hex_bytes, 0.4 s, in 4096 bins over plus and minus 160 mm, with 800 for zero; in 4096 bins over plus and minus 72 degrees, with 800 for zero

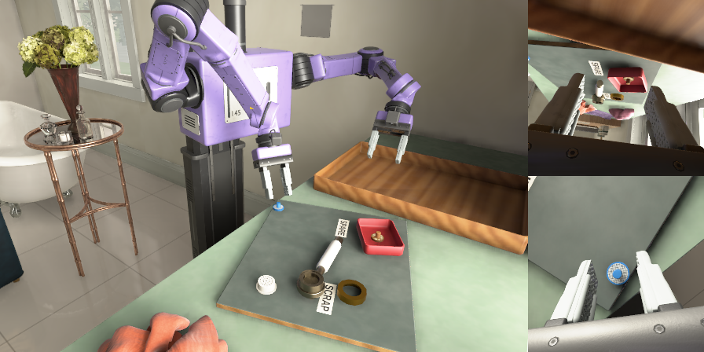R 42 433 802, 18 88 -43, -92 0 -38, 43. L 334 358 883, -33 74 -59, 87 0 -49, 65. Base. Camera 497, 0 43 90, 100 -1 0

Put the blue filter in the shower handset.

7847DF8E47F57FD7F8BD88008008008008008004F3800800800
